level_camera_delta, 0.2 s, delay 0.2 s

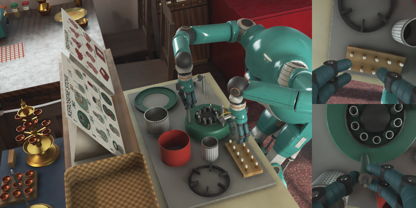R 26 1075 1412, 0 100 0, 50 0 -86, 7, tips 0 -13 145, 12 12 146, -12 9 146. L 204 1046 1147, 1 100 0, -39 0 92, 35, tips 0 27 145, 12 -26 146, -12 -26 147. Base. Camera 1245, -6 60 80, 99 11 0

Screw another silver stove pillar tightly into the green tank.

R500499499500605501493t500510496i500492496m500496499 L500500500500500500499t500500500i500500500m500500500 B500500500
